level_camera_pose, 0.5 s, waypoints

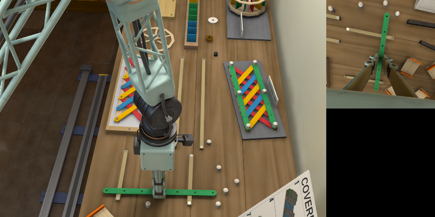R -15 1048 681, 0 100 0, -3 0 -100, 17. Camera 1079, 0 73 69, 100 0 0
R496762420500600500497500400017

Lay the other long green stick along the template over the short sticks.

R495749426500600500511500401016
